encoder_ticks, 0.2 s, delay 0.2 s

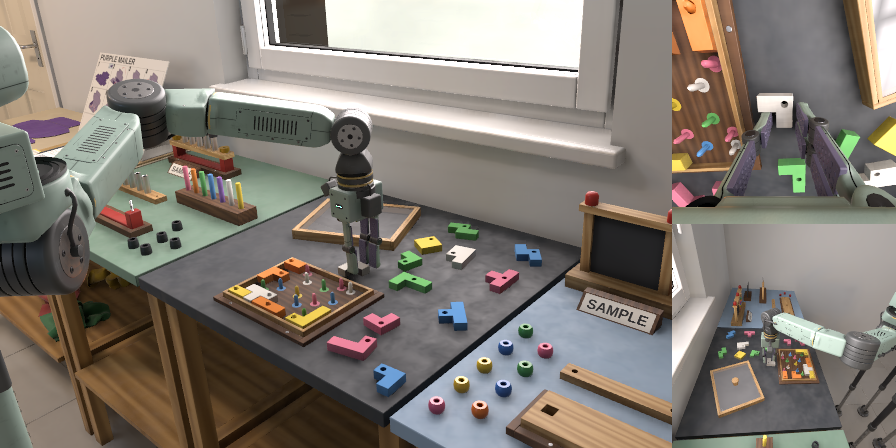R joints -40 105 100 94 75 79 -138, 763 -60 28, 0 -1 -100, 100 -6 0, 30. Torso joints 605. Base. Camera -33 -834 590, 63 66 -40, 70 -71 -8
1591,3240,3181,3121,2906,2952,480,30,605,0,0,2048

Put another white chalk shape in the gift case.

1591,3240,3181,3121,2906,2952,480,15,605,0,0,2048
